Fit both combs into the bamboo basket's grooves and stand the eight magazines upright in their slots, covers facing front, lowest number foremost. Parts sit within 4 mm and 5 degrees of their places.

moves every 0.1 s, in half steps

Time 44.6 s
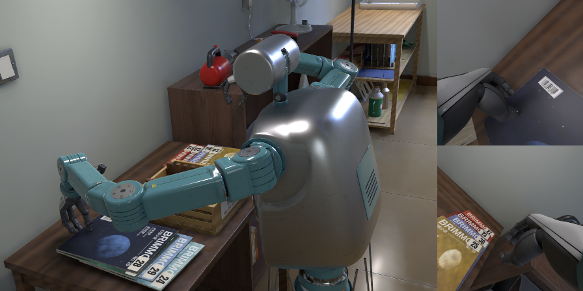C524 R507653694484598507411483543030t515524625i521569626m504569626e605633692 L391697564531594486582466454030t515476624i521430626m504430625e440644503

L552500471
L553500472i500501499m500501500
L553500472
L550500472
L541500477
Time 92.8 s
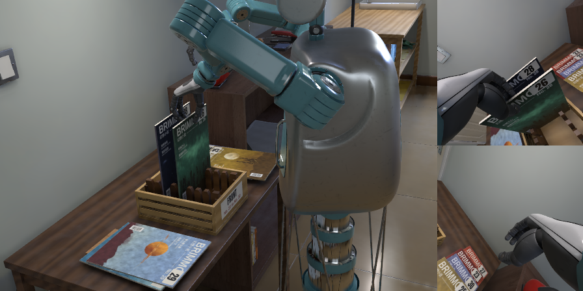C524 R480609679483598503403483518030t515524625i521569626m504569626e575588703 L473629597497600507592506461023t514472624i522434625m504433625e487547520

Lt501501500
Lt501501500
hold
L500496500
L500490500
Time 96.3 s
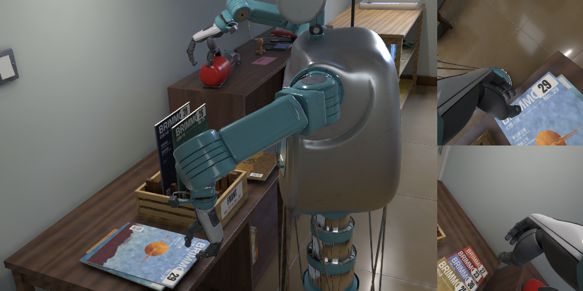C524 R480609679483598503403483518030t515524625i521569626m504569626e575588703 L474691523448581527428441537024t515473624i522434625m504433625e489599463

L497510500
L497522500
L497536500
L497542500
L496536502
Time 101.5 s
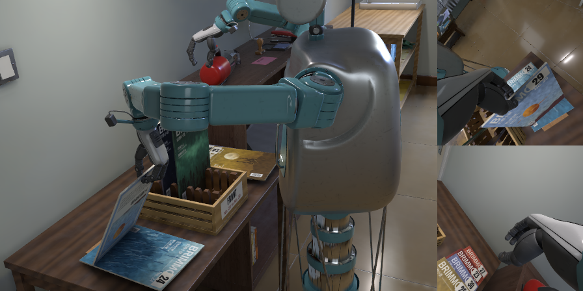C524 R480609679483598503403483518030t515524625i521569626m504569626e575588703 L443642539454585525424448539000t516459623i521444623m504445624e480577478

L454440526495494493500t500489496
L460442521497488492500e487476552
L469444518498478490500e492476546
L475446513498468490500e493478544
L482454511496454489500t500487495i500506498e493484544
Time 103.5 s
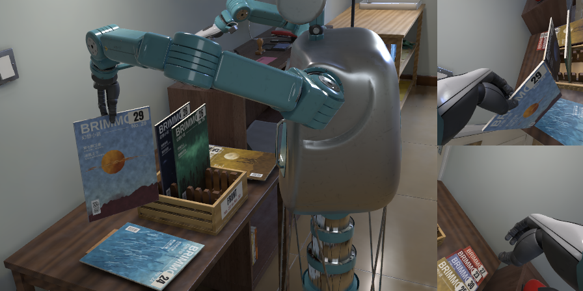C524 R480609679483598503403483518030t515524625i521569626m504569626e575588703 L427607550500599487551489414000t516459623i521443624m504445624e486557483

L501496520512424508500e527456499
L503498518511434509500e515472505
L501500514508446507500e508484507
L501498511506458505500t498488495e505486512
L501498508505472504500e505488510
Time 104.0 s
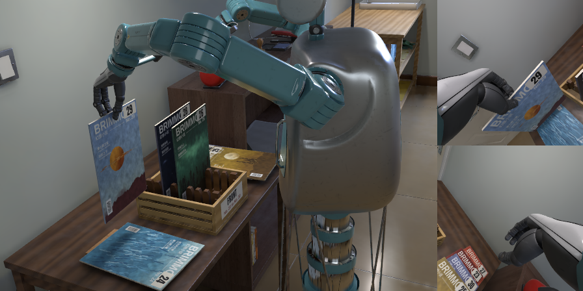C524 R480609679483598503403483518030t515524625i521569626m504569626e575588703 L428607554498600494586499450000t516458623i521443624m504445624e490549484

L500498506503484503500
L500498503502492501500
hold
L500500500
hold
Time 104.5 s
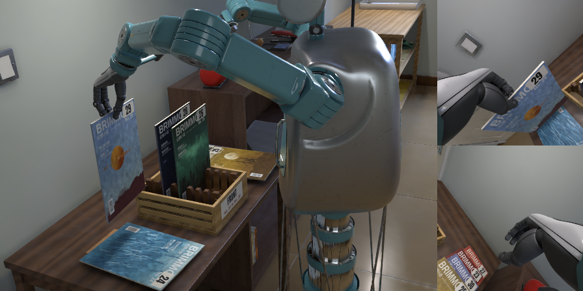C524 R480609679483598503403483518030t515524625i521569626m504569626e575588703 L428607555497600495589500454000t516458623i521443624m504445624e490548485

hold
hold
L500498500500498500500
hold
hold
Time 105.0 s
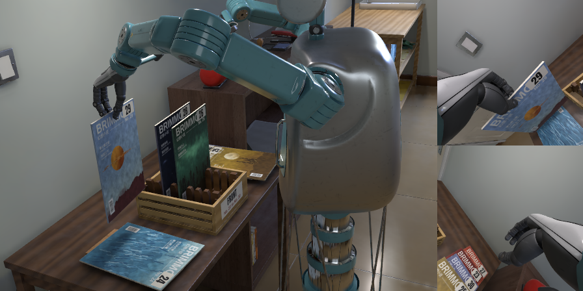C524 R480609679483598503403483518030t515524625i521569626m504569626e575588703 L428607555497600495589500455000t516458623i521443624m504445624e490548486

hold
L502500501
hold
L503498505500502500500
L505498510500504500500
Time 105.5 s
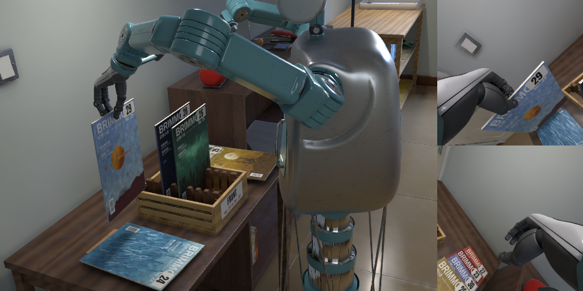C524 R480609679483598503403483518030t515524625i521569626m504569626e575588703 L428607556497600495589500454000t516458623i521443624m504445624e490548486

L510498519500506500500
L515498529497508500500
L520498541497508500500
L525498553499510502500
L532498567499510502500
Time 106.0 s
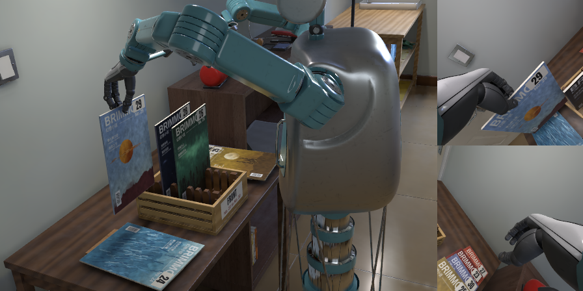C524 R480609679483598503403483518030t515524625i521569626m504569626e575588703 L433607566496600494585500447000t516458623i521443624m504445624e489547491

L540498576499508502500
L545498586500504500500e501482567
L546500590500502500500e503484576
L547500593500502500500e497498574
L546502590e492510570
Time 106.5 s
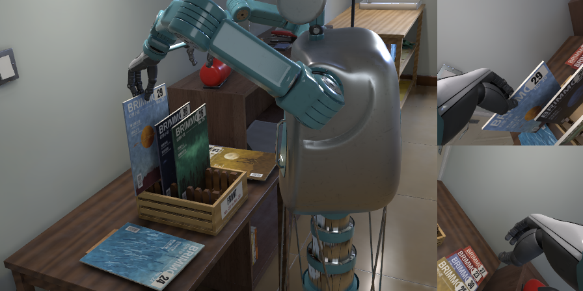C524 R480609679483598503403483518030t515524625i521569626m504569626e575588703 L445607590496600493583500444000t515458623i521443624m504445624e488544509

L541500581
L536500571
L531500559
L523500544
L515498529
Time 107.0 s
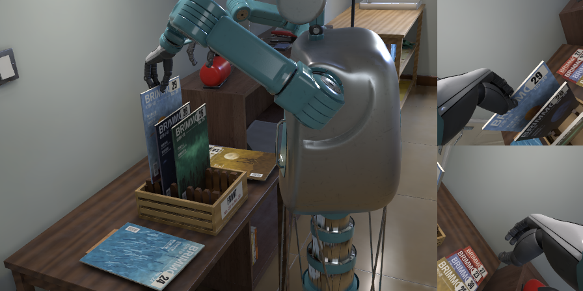C524 R480609679483598503403483518030t515524625i521569626m504569626e575588703 L453607606496600493583500445000t515458623i521443624m504445624e489546524

L508498518
L505500510
hold
hold
hold
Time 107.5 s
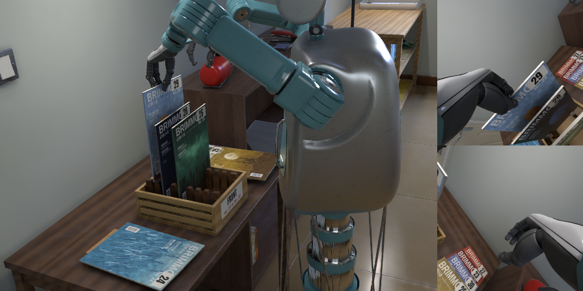C524 R480609679483598503403483518030t515524625i521569626m504569626e575588703 L454607608496600493583500444000t515458623i521443624m504445624e489546526

L500500500
L500502500
L500506500
L500508500
L499510502
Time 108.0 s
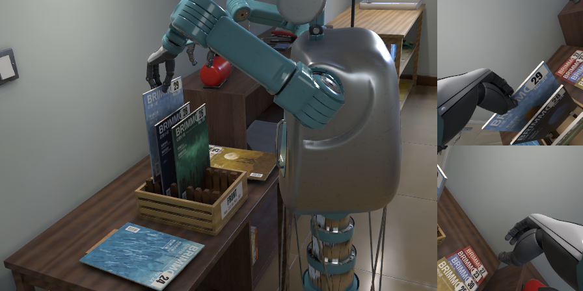C524 R480609679483598503403483518030t515524625i521569626m504569626e575588703 L454609608496600493583500445000t515458623i521443624m504445624e489546526

L499510502499500502500e503498508
L500510500
L502508501
L500510500
L500510500
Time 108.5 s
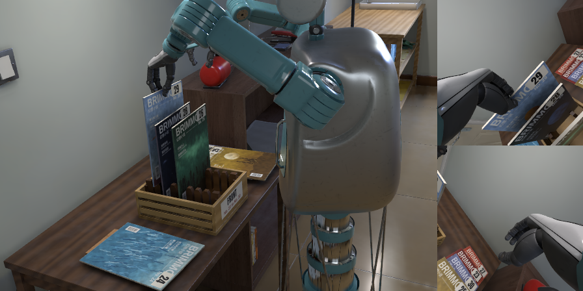C524 R480609679483598503403483518030t515524625i521569626m504569626e575588703 L454612608495600493583500445000t515458623i521443624m504445624e489547527

L500510500
L500508500
L500508500
L500508500
L502508504
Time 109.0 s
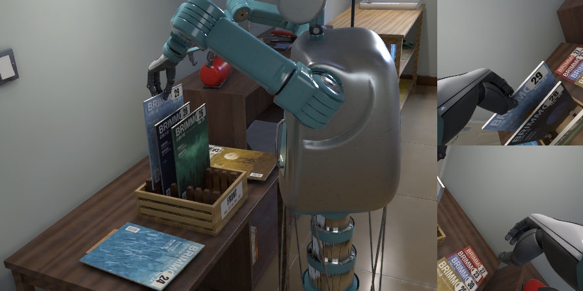C524 R480609679483598503403483518030t515524625i521569626m504569626e575588703 L454614608495600493583500444000t515458623i521443624m504445624e489548528

L503506505
L505504507e492512503
L505504510e490516505
L503502508e492514506
L505502510e492514503
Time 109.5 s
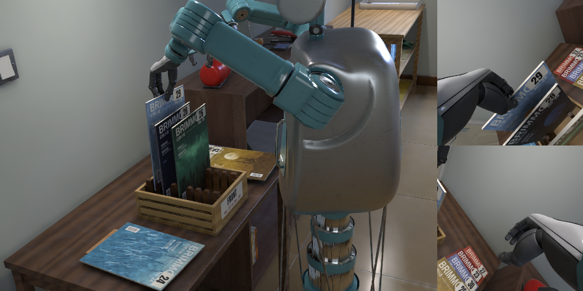C524 R480609679483598503403483518030t515524625i521569626m504569626e575588703 L455616611495600493583500445000t515458623i521443624m504445624e487551529

L505502510e493512505
L505506507e493514505
L502508504e492516503
L502508501e492514501
L502508501e490516499
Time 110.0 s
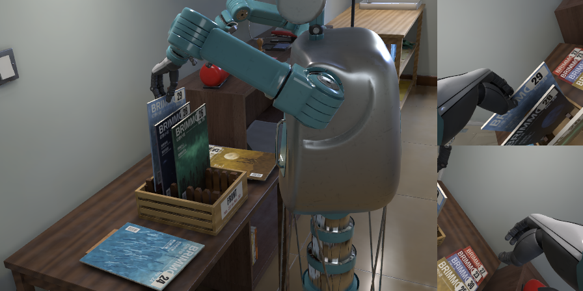C524 R480609679483598503403483518030t515524625i521569626m504569626e575588703 L456618612495600493583500445000t515458623i521443624m504445624e485554530

L502506501e491514498
L500504500e493512499
hold
hold
hold
L500506497500496497500t497491497i500505499m500504499
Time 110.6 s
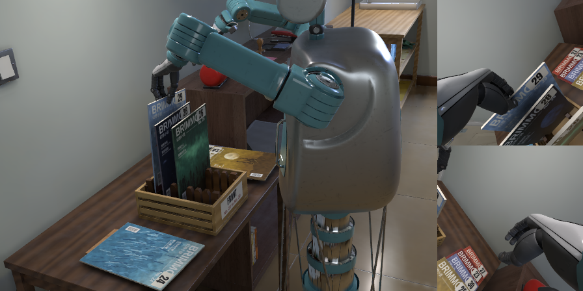C524 R480609679483598503403483518030t515524625i521569626m504569626e575588703 L456619612495600493583500445000t515458623i521443624m504445624e483557529

L498514496499494492500t497493497i500504499m500503499
L497524495499492486500t497494498i500503499
L498530493499490483500t498495498
L500530494500490487500t498496498i500502499
L500528497499494492500i500501500m501502499
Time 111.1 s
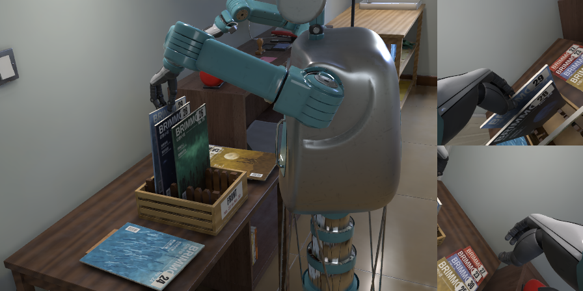C524 R480609679483598503403483518030t515524625i521569626m504569626e575588703 L456625611507599492587490451001t514460623i521443624m504444625e481561530

L498520499
L500514500t500495499
Lm500503499
Lt501496499
hold
Lt502495498
L501502498t502496499m500502500
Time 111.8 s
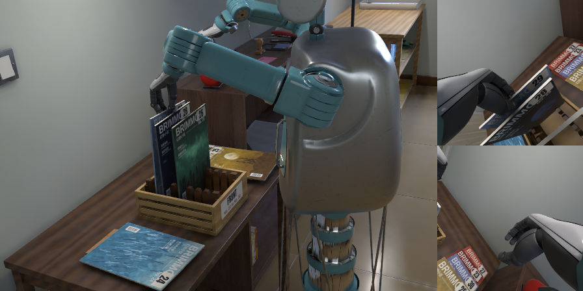C524 R480609679483598503403483518030t515524625i521569626m504569626e575588703 L456628610509599492587489452001t513460623i521443624m504444625e481563530

L498502496503500500500t502498500i499500500m500501500
L495502490504498498500t502499500i500499500
L492502485505498497500t502499500
L492502482507498495500t501499500
L492500485507500495500t501500500
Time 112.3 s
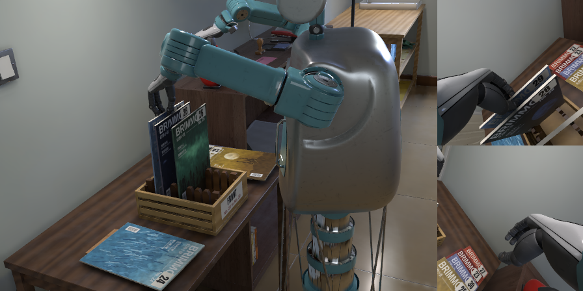C524 R480609679483598503403483518030t515524625i521569626m504569626e575588703 L455629608511599496587489452003t514461624i521442624m504444625e479564526

L494500489504500498500m500501500
L497500495503500500500i500499501
hold
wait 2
Lt501495499i500503499m500502499
Lt501490497i499506498m500503498
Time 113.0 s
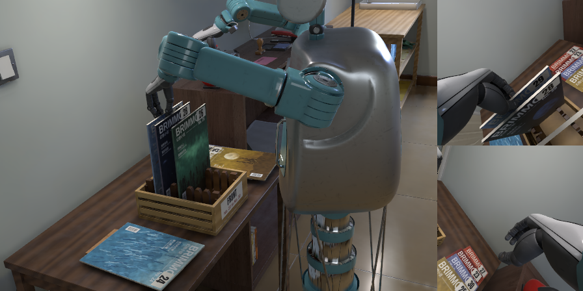C524 R480609679483598503403483518030t515524625i521569626m504569626e575588703 L454629606512599499587489452002t515461624i521442625m504444625e478564523

L500500500500498500500t502485495i499509497m500505498
L500500500500494500500t501487495m500506497e505492504
L498498499500488500500e506488508
L500498500500486500500
L500500500500490500500
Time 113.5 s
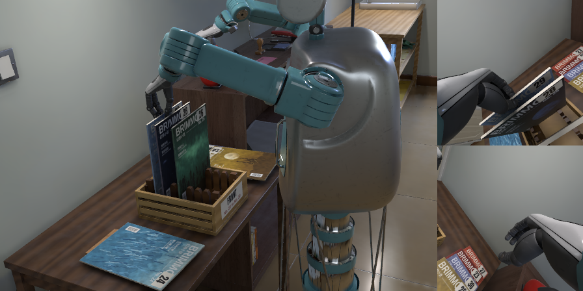C524 R480609679483598503403483518030t515524625i521569626m504569626e575588703 L454629606512599500591489459000t515459624i521444624m504444625e479563524

Lt502487495m500507497
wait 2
Lt501493498i500503499m501503499
Lt501500500i500501500m501500500
Lt500501500i500499500m500499500
Lt500501500i500498500m500498500
Lt500502500i500497500m500498500
Li500497500m500497500
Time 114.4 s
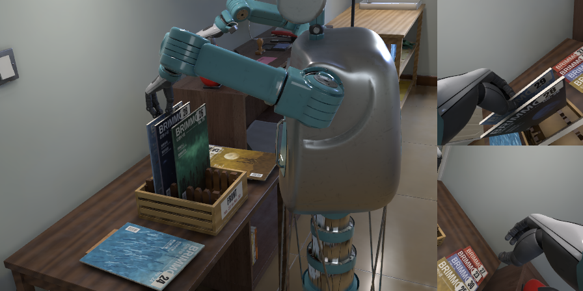C524 R480609679483598503403483518030t515524625i521569626m504569626e575588703 L454629606512599500591489460004t515462624i521442625m504442626e479563525

Li500498500
Lt500503500
Lt500503500
Lt500503500i500500501
Li500499501
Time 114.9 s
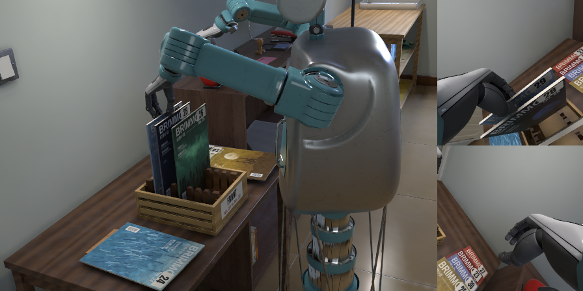C524 R480609679483598503403483518030t515524625i521569626m504569626e575588703 L454629606512599500591489460010t515465624i521440625m504440626e479563525

L500498500
L500494500t501501500
L500486500
L501476498
L501462498
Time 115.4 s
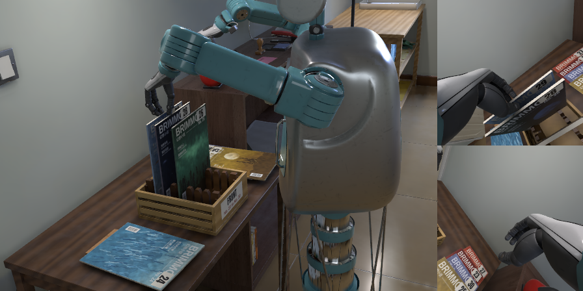C524 R480609679483598503403483518030t515524625i521569626m504569626e575588703 L454625606512599500591489460012t515467624i521440626m504440626e480562524

L499452492498506499500
L497448479498516499500
L495454454497532497500
L494468424494554495500
L491482400491572492500e488522397
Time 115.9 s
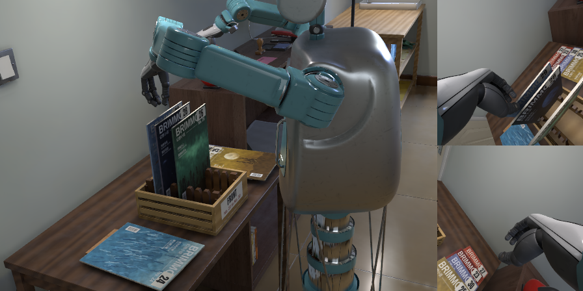C524 R480609679483598503403483518030t515524625i521569626m504569626e575588703 L453613593513599492574485435012t515467624i521440626m504440626e479560512

L490490383488584492500e492534396
L492498377488590492500e497540405
L495508380487592494500
L502528391485592495500
L510556406486592498500
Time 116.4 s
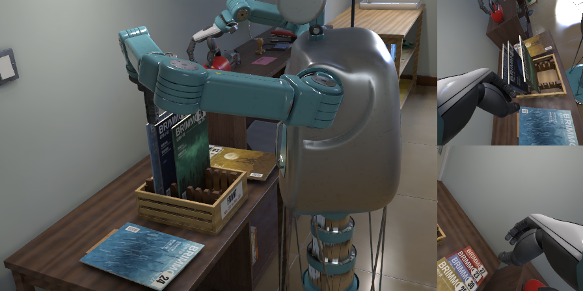C524 R480609679483598503403483518030t515524625i521569626m504569626e575588703 L452616562502596474502474404012t515467624i521440626m504440626e478570488

L518582421486592501500
L525604434486594504500e499552473
L528614440486594507500e501548477
L530618441488592508500e504546477
L530618441491592511500
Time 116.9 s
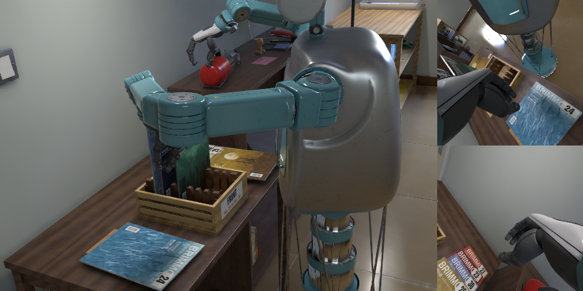C524 R480609679483598503403483518030t515524625i521569626m504569626e575588703 L457645544472592474432462438012t515467624i521440626m504440626e479584480

L528618440494592510500
L528616437495592512500
L528616437497592513500
L527614438500588513500e527538457
L524608442501584511500e528532458
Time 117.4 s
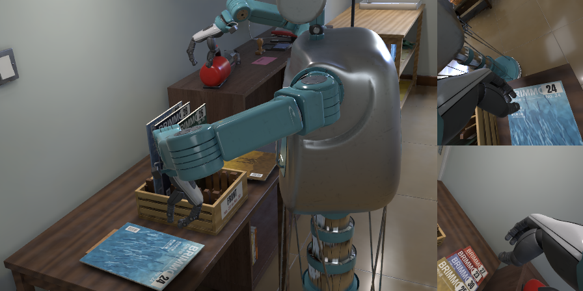C524 R480609679483598503403483518030t515524625i521569626m504569626e575588703 L464676529451587506413451508012t515467624i521440626m504440626e484598470

L520594449502574510500e530530462
L517574459502560510500e526524470
L512552471500544506500
L507530482500526503500
L502514491502512501500
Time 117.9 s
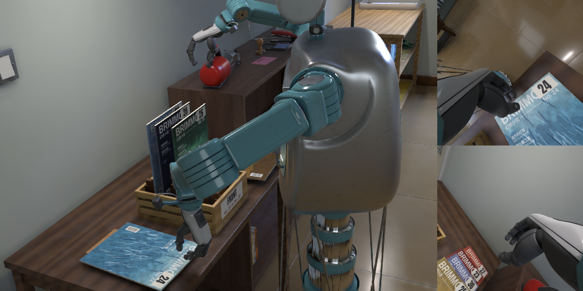C524 R480609679483598503403483518030t515524625i521569626m504569626e575588703 L467691521453584528428446543012t515467624i521440626m504440626e490603463

hold
hold
hold
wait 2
L497500500
hold
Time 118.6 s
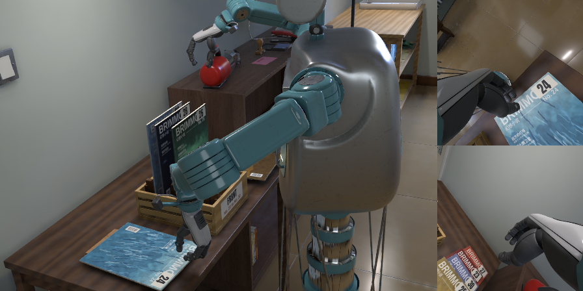C524 R480609679483598503403483518030t515524625i521569626m504569626e575588703 L467692521453584528428445543012t515467624i521440626m504440626e490603462

hold
hold
L500510500t500506500i500494500m500494500
L500524503t500507500i500493500m500493500
L500538503
L499544502499498502500
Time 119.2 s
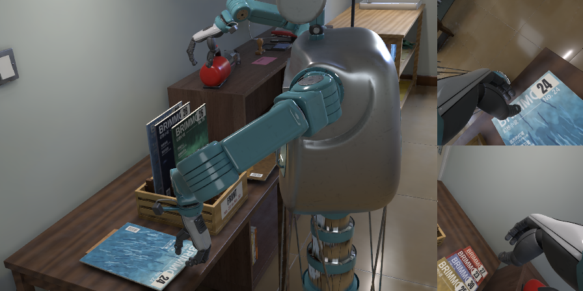C524 R480609679483598503403483518030t515524625i521569626m504569626e575588703 L467696521453584528428445543024t515473624i521434626m504434626e489606464

L497538503
L496526505
L489514506
L481506510
L477506512500500500500
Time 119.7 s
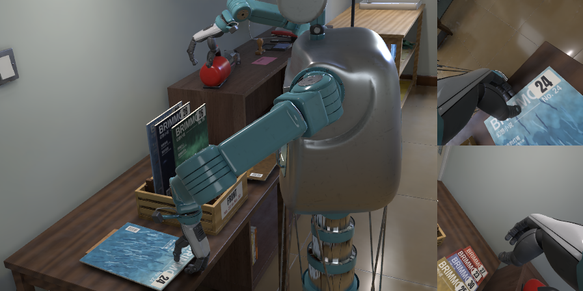C524 R480609679483598503403483518030t515524625i521569626m504569626e575588703 L465702523453584527428446542024t515473624i521434625m504434625e488609467

L482506508i501498500m500497500
Lm500497501
Li501497501
L495506503m500497501
Li500497501m500497501
Lt500498501i500498501m500501501
L493504502t500496500i500498500m500503500
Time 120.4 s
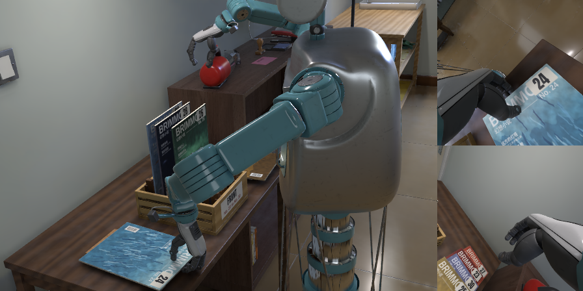C524 R480609679483598503403483518030t515524625i521569626m504569626e575588703 L464702524454584527427446543024t515473624i521434625m504434625e487609469

L493502502t500495500i500499500m500504500
L496500502t500494500m500505500
Lm500499500
Lt500496500m500499500
Lt500497499i500501500m500502499
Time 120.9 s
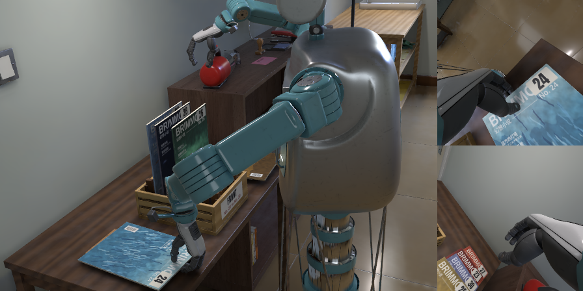C524 R480609679483598503403483518030t515524625i521569626m504569626e575588703 L463702524453584527428446542017t515466625i521434625m504435625e487609469

Lt501492497i500506499m500506498
Lt501486494i499510497m500509497
Lt501485495i499511497
Lm500508497
Lt501488496
hold
Li500510497
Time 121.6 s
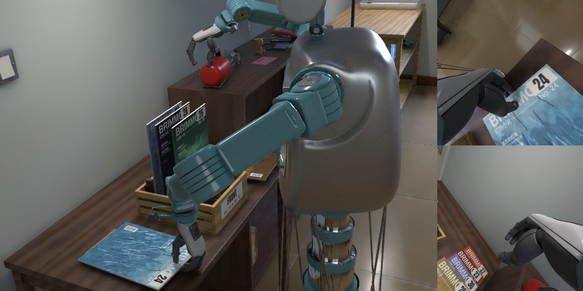C524 R480609679483598503403483518030t515524625i521569626m504569626e575588703 L463701524452583528428445542010t515462623i521436625m504438625e487609468

hold
L501502498
L504500498
L505498497
L507494495
L508486494
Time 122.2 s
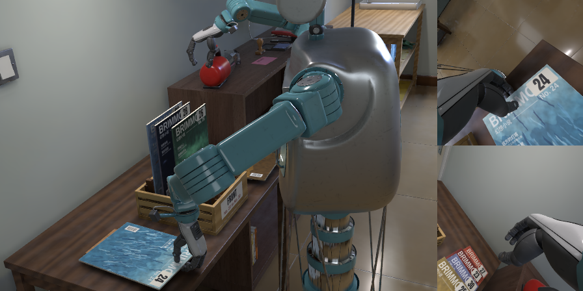C524 R480609679483598503403483518030t515524625i521569626m504569626e575588703 L464700523452583528428445542009t515462623i521437625m504438625e488609468

L507476495
L504464498
L500450500
L496434502i499509497m501507497
L492420506e498456490
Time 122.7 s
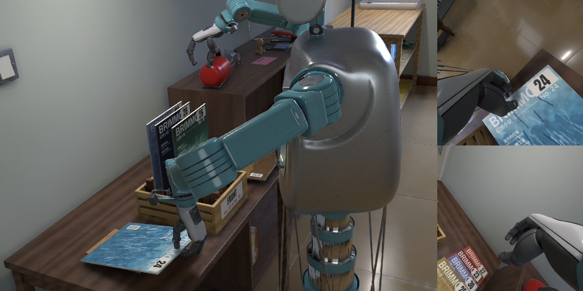C524 R480609679483598503403483518030t515524625i521569626m504569626e575588703 L464687523453584528428445542004t515460622i521440624m504441624e489603464

L487408510498500496500m500507497
L481400513i500506498
L474398515498500496500m500506498
L469398518498500496500
L465400522498500496500t501491498
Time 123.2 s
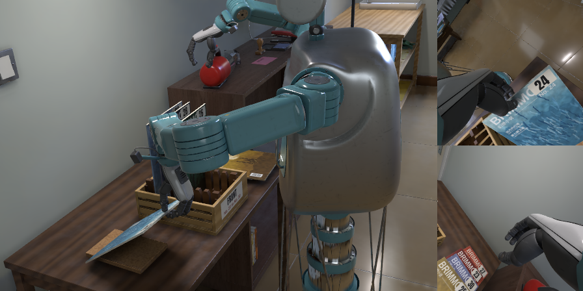C524 R480609679483598503403483518030t515524625i521569626m504569626e575588703 L458660527455585527426448543001t515459622i521443623m504443624e487591464

L462404523497500495500e481452531
L462410523495500493500m500505498
L462416523495498493500t501490497i500505499m500506498
L466424521495494493500
L472430518495488490500i500506498m501506497
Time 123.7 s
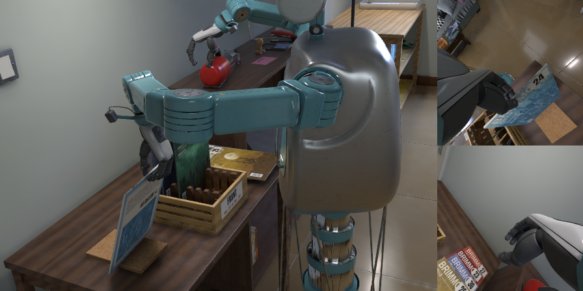C524 R480609679483598503403483518030t515524625i521569626m504569626e575588703 L448637532461589522422455543000t516459623i521443623m504444624e482580474

L478438513496478489500t501488495m501506497
L484444510496468489500t500487495i500506498m501505498
Re498500499 L492448506498454490500e496472523
L499454504498442490500e500472516
L502458501498430490500
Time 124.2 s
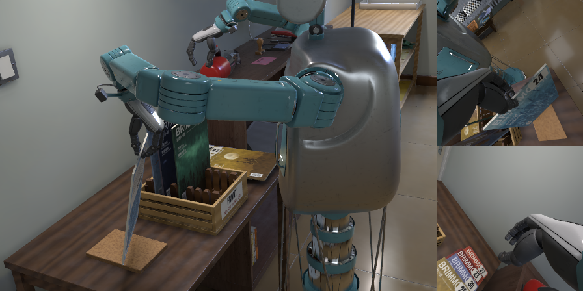C524 R480609679483598503403483518030t515524625i521569626m504569626e575588703 L446624534465594505407465508000t516459623i521443623m505445624e480573481

L503462500499420489500
L506466500502414491500
L505468497504410493500e515488473
L507468495505410491500e520484467
L507470495507408492500e525488458
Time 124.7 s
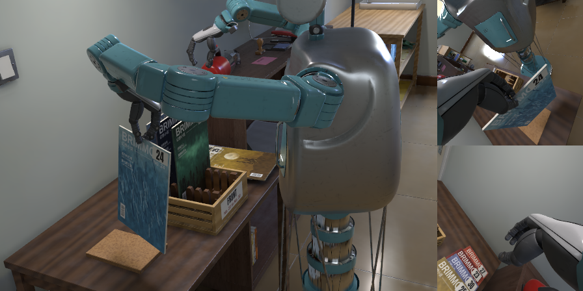C524 R480609679483598503403483518030t515524625i521569626m504569626e575588703 L448615533480597484428474436000t516459623i521443624m505445624e483570477

L507472495508408497500e530492450
L508472497510410498500e534492448
L508474499511410499500e541490446
L511480502511408499500e544488449
L513482506511408502500e545490451
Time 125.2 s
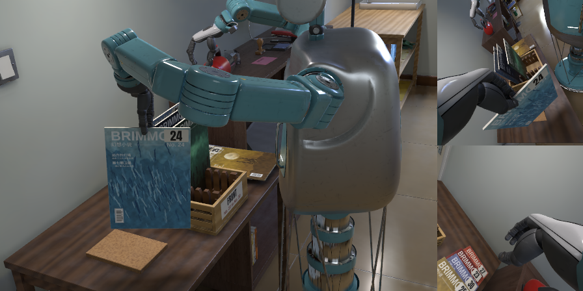C524 R480609679483598503403483518030t515524625i521569626m504569626e575588703 L451609532496598483502483402000t516459623i521443624m505445624e493568463

L518486510512410505500e544486458
L519490514513412506500e540480469
L521494518512414508500
L520496520510422506500
L518498518509432508500
